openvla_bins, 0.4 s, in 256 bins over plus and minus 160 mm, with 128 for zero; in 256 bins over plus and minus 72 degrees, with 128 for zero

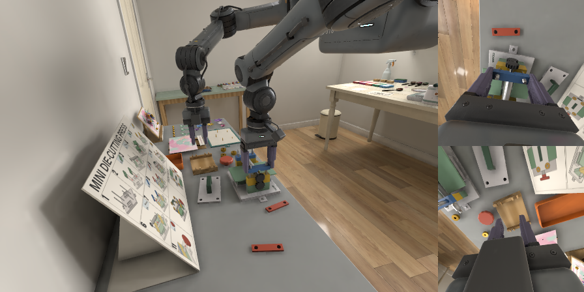R -74 -22 782, 7 90 42, -100 8 1, 36. L 122 60 638, 7 90 42, -97 16 -17, 73. Base. Camera 439, -7 -90 -42

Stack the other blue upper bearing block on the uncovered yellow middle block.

128 128 128 128 128 128 98 128 135 131 128 128 128 167 128 128 128
